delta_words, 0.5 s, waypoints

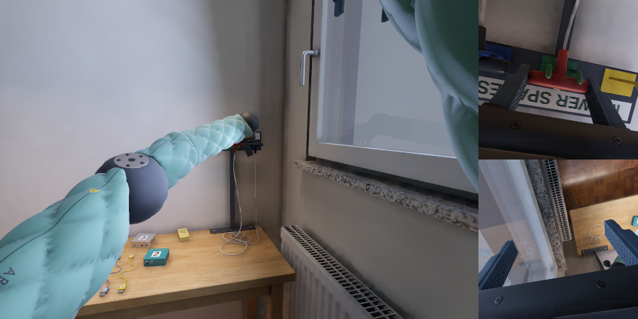R 269 -247 540, 0 100 0, -97 0 -23, 110. L -18 71 1007, -22 40 89, -97 -1 -23, 69. Camera 1285, 0 14 99, 100 0 0

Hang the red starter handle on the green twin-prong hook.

R right 0 tipaway 0 L left 1 down 6 away 3 tipright 1 close 10
